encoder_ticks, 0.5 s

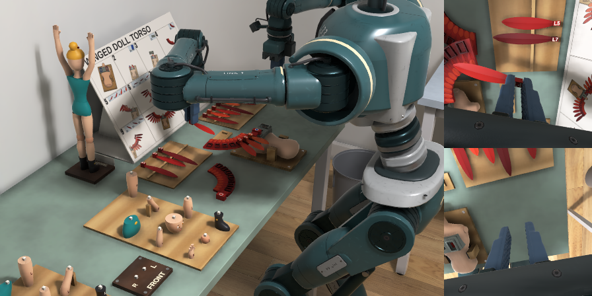R joints 81 55 -80 132 87 -95 76, 334 -187 139, 0 0 -100, 0 -100 0, 22. L joints 88 30 -93 99 -92 86 -35, 451 90 110, 0 0 -100, 97 -26 0, 11. Torso joints 314. Base. Camera -338 1396 909, 41 -76 -50, -88 -47 1
2969,2674,1134,3546,3043,966,2914,22,3047,2385,992,3179,996,3030,1647,11,314,0,0,2048

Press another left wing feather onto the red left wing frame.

2970,2674,1134,3546,3044,965,2915,22,3058,2461,974,3412,990,3026,1594,9,313,0,0,2048
